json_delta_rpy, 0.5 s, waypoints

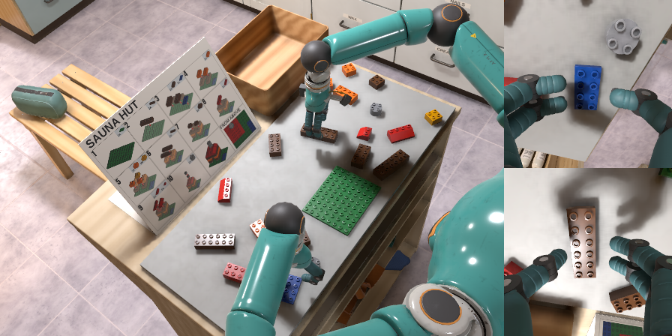R 571 -136 925, 0 -1 -100, -29 96 -1, 44, tips 0 -31 146, 12 30 147, -12 30 147. L 379 242 909, 0 0 -100, -95 -32 0, 39, tips 0 29 129, 12 -27 130, -12 -27 130. Base. Camera 46 583 1951, 45 -40 -80, -77 -63 -13

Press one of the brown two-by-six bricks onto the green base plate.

{"right": {"position": {"x": -0.1, "y": 0.8, "z": -1.6}, "thumb": {"thumb_x": 0.0, "thumb_y": 0.0, "thumb_z": 0.1}, "index": {"index_x": 0.0, "index_y": -0.1, "index_z": 0.1}, "middle": {"middle_x": 0.0, "middle_y": -0.1, "middle_z": 0.1}}, "left": {"position": {"x": -1.9, "y": 2.5, "z": -7.6}, "rotation": {"roll": 0.0, "pitch": 0.0, "yaw": -0.5}, "thumb": {"thumb_x": 0.0, "thumb_y": -0.2, "thumb_z": -0.1}, "index": {"index_x": 0.0, "index_y": -0.2, "index_z": 0.0}, "middle": {"middle_x": 0.0, "middle_y": -0.2, "middle_z": 0.0}}, "base": {"forward": -0.1, "left": 0.1, "turn_left": 0.0}}
